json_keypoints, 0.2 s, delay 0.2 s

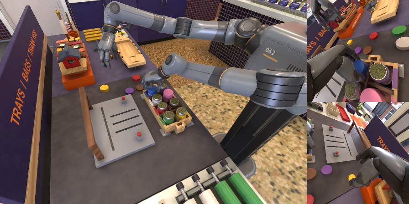R 651 -499 192, 1 1 -100, 72 70 1, 69, tips 17 4 124, 27 89 125, 6 89 124, -13 40 67. L 495 -327 82, 2 -2 -100, -68 73 -2, 41, tips 16 -16 123, 26 -74 124, 6 -73 123, -14 -43 56. Base. Camera 751 222 620, -30 -62 -73, -91 43 1
{"right": {"points": [650.4, -499.9, 312.1, 619.6, -530.1, 191.7, 683.1, -468.3, 192.5], "thumb": [16.7, 4.0, 123.7], "index": [27.4, 88.8, 124.9], "middle": [5.6, 89.2, 124.4], "ring": [-13.1, 40.2, 66.5]}, "left": {"points": [493.1, -324.6, 202.1, 474.1, -304.3, 81.4, 515.9, -349.1, 82.9], "thumb": [15.9, -15.7, 123.2], "index": [26.0, -74.0, 124.2], "middle": [5.6, -73.0, 123.1], "ring": [-13.6, -43.0, 56.4]}, "base": [0.0, 0.0, 0.000]}

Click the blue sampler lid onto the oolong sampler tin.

{"right": {"points": [653.3, -502.1, 309.5, 622.1, -532.0, 189.1, 685.7, -470.2, 189.9], "thumb": [16.8, 4.0, 123.6], "index": [27.3, 89.2, 124.8], "middle": [5.6, 89.4, 124.5], "ring": [-13.1, 40.2, 66.6]}, "left": {"points": [494.1, -325.1, 204.9, 478.9, -308.8, 84.7, 510.7, -342.9, 85.1], "thumb": [21.9, -60.6, 107.3], "index": [24.1, -50.1, 117.6], "middle": [5.6, -50.9, 115.1], "ring": [-13.5, -43.0, 56.4]}, "base": [0.2, 0.0, 0.000]}
